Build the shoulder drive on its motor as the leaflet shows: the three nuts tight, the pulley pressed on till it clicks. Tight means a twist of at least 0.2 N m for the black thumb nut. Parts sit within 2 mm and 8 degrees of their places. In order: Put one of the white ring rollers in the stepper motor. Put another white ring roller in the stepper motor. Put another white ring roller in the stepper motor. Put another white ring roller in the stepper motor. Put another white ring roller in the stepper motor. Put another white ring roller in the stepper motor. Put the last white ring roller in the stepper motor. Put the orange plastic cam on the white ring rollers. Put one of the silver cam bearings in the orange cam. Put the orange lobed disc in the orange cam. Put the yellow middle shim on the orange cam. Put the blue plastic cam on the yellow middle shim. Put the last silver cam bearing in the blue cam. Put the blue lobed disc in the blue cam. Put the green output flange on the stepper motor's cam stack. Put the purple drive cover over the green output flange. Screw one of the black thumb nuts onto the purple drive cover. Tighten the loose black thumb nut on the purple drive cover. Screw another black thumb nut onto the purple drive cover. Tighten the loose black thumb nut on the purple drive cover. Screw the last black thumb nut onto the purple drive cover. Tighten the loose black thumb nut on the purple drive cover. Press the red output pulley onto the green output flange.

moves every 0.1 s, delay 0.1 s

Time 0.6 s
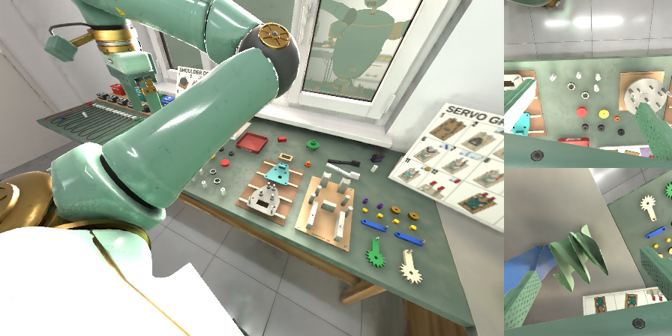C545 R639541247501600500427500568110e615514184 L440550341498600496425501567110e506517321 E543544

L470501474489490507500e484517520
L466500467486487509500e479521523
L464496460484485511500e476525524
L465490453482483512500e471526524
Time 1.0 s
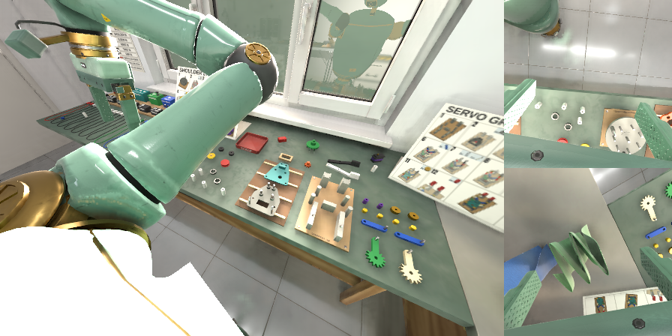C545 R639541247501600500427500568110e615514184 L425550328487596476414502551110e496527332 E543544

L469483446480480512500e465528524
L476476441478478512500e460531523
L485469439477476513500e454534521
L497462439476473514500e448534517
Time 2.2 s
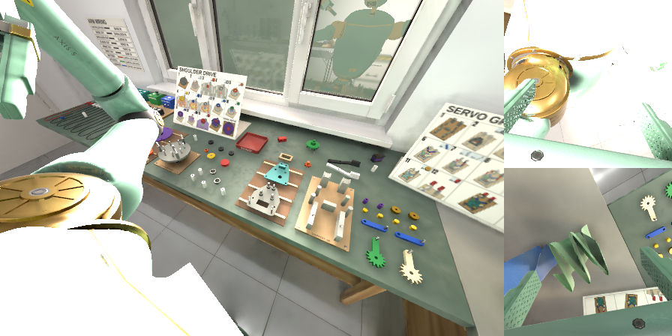C545 R639540247501600500427500568110e615514184 L446509275535544417430454445110e430553341 E543544

L557516529497466526500e445479473
L541527530497469532500e455472474
L526535527495472538500e462466473
L510537520492475542500
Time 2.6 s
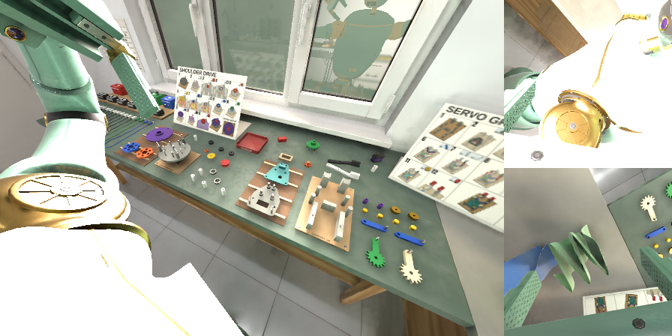C545 R639541247501600500427500568110e615514184 L472517287550563440496433426110e403541328 E543544

L498535513489477545500
L490531508487478546500
L485525503487479545500
L484518500488480542500
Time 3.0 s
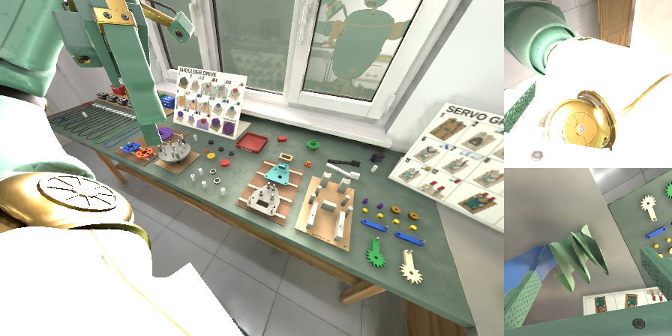C545 R639541247501600500427500568110e615514184 L471532293520577439564443448110e396522318 E543544

L484513499490482539500e503461485
L486509498491485534500e506463486
L488506497493487530500e508468488
L490503497495489526500e510474492
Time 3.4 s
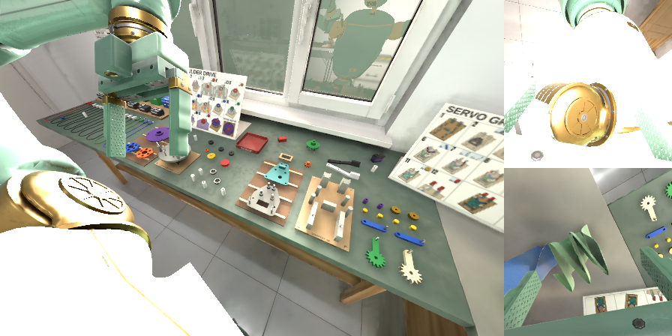C545 R639541247501600500427500568110e615514184 L464538292494570429596484476110e399506312 E543544

L492501497496490522500e509478493
L493501497496492518500e508482495
L495500498497495513500e507488497
L497500499499497508500e505493498
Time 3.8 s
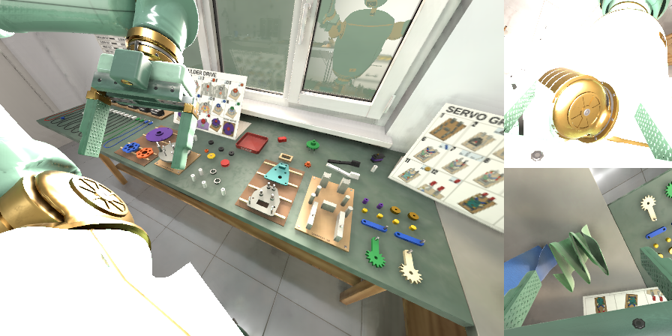C545 R639541247501600500427500568110e615514184 L461539291484563424599512489110e401500310 E543544

hold
hold
hold
hold
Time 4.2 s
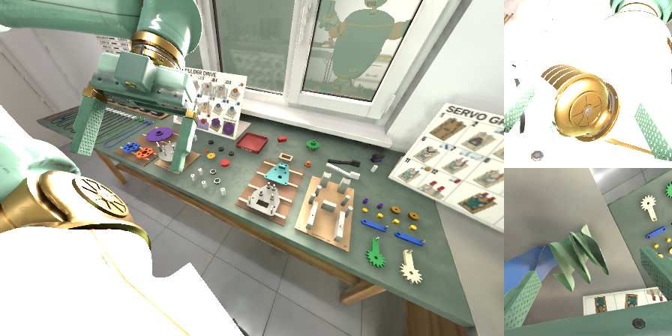C545 R639541247501600500427500568110e615514184 L460539291481561423598519492110e403498309 E543544

L499500500
L498503503502498501500
L496510508506494503500
L493516514510491504500e490507494
L490522520513488506500e486513494
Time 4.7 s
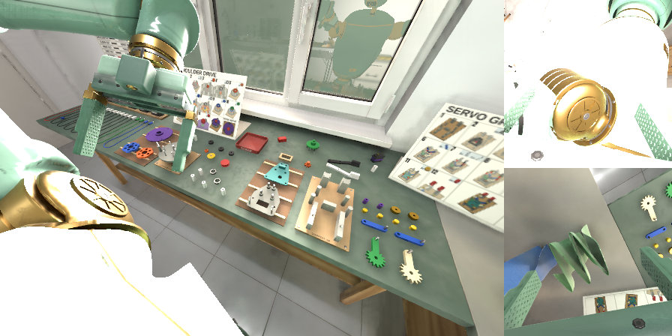C545 R639541247501600500427500568110e615514184 L460541293483563424598521496110e401498308 E543544

R499499500 L487528526516485507500e484515492
L486532530518482508500e482517491
L484535534520480509500e482521492
L482537537520478509500e483524492
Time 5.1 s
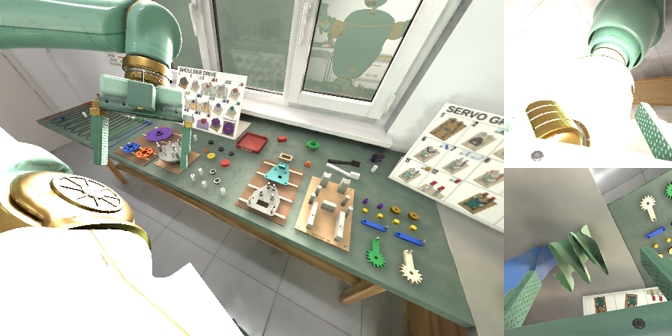C545 R639541247501600500427500568110e615514184 L454555306493580440591529529110e392508304 E543544

L483539539520477508500e483527492
L484539539520477508500e485529494
L485537539520478507500e488529496
L488535537519479506500e490528498
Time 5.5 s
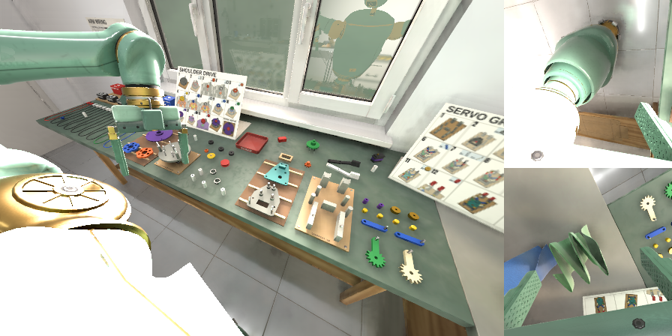C545 R639540247501600500427500568110e615514184 L447571323500593464571525566110e386519301 E543544

L491532534517481505500e493527501
L494528531515484504500e496525503
L496523527514486503500e498521502
L498518523512489502500e498517501
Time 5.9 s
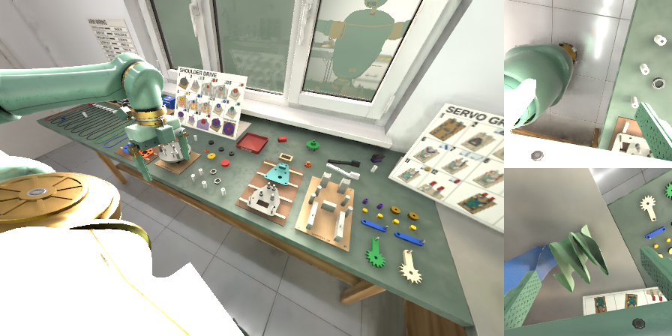C545 R639541247501600500427500568110e615514184 L443585337501599487548511587110e384531302 E543544

L499512517509492501500e500511502
L500508511506494500500e500507501
L500504506504497500500e500505501
hold
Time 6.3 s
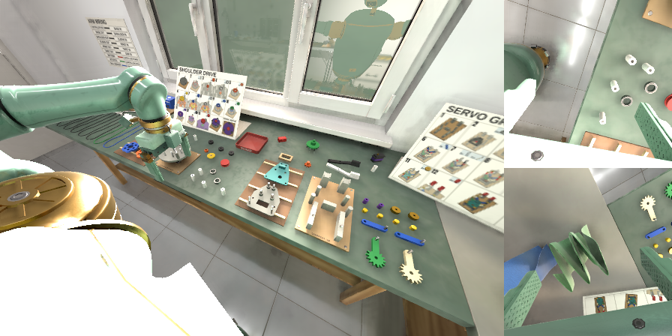C545 R639540247501600500427500568110e615513184 L443590344500600499538501593110e383534303 E543544

hold
hold
hold
hold
B502502502
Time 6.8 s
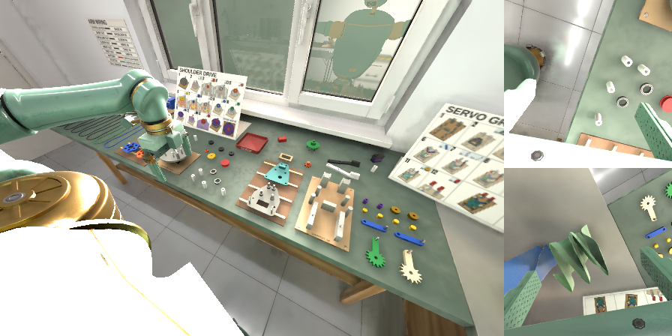C545 R639541247501600500427500568110e615514184 L443591344500600500538500593110e384535303 E543544

B505504504
B508507506
B510510508
B513512510
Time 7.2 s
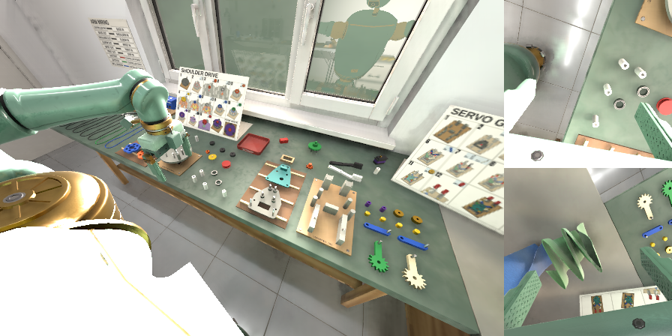C545 R639541247501600500427500568110e615514186 L443591344500600500538500593110e383535303 E543544

B515514512
B518516514
B520518516
B521520517
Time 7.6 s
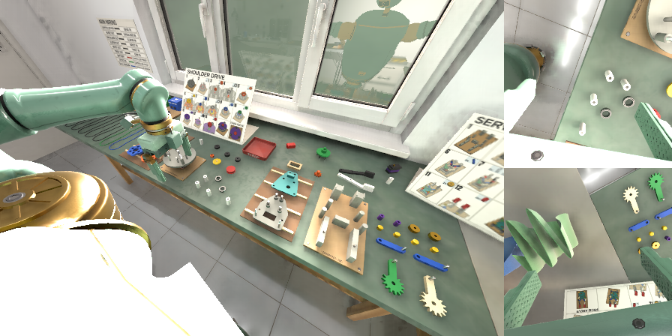C545 R639541247501600500427500568110e615514187 L443591344500600500538500593110e383535304 E543544

B523522518
B524523519
B525523520
B526524521
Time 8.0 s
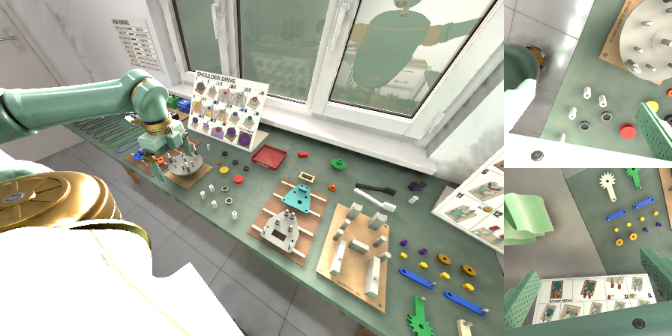C545 R639541247501600500427500568110e615514187 L443591344500600500538500593110e383535304 E543544

B526525521
B527525521
B526524521
B525524521
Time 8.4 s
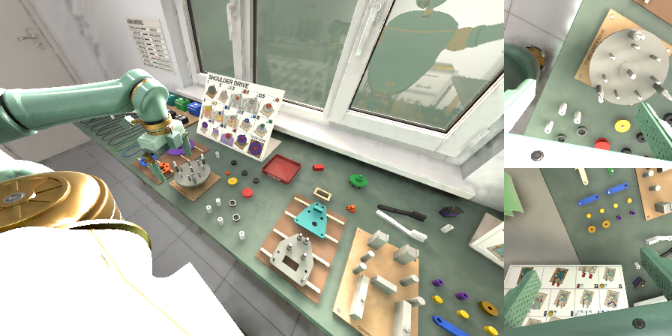C545 R639541247501600500427500568110e615514184 L443591344500600500538500593110e384535303 E543544

B525523520
B523521518
B521520517
B520518516
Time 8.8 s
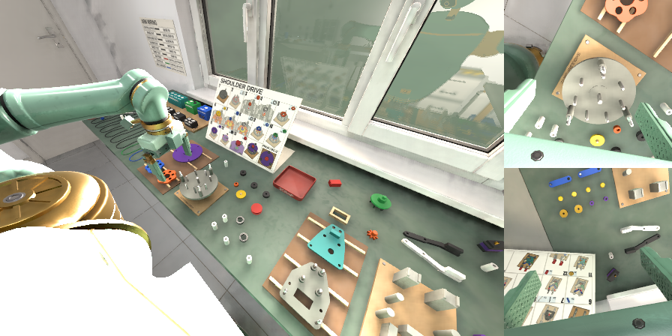C545 R639541247501600500427500568110e615514187 L443591344500600500538500593110e383535303 E543544

B518517514
B516515512
B513512510
B510509508
